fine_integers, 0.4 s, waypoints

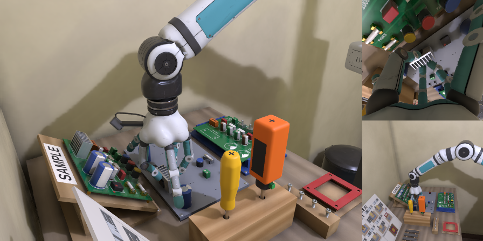R 734 102 39, 0 0 -100, -93 -36 0, 23, tips 0 -20 147, 112 -36 129, 11 16 147, -11 16 147, -112 -36 130. Base. Camera 790 604 420, -16 -88 -45, -98 19 -3
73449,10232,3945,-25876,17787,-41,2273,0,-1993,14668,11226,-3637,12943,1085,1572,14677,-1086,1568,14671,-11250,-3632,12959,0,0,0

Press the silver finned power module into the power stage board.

73469,10229,4260,-26057,17669,12,274,0,-260,13631,10278,-3324,13755,290,316,13848,-329,335,13879,-10327,-3366,13713,-16,9,1
